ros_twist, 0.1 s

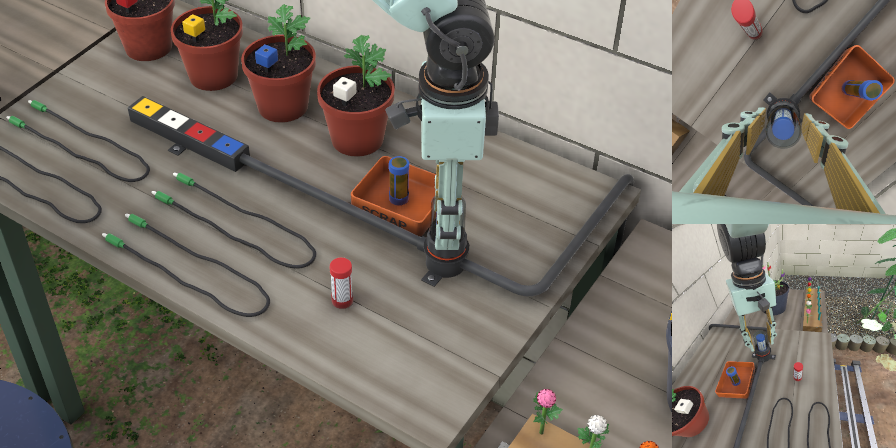R 724 562 98, 0 0 -100, -54 84 0, 65. Camera 1289 -446 1254, -43 56 -71, 82 57 -4

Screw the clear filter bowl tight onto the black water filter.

twist: {linear: {x: 0.001, y: 0.000, z: 0.003}, angular: {x: 0.00, y: 0.00, z: 1.58}}
gripper: {position: 0.065}
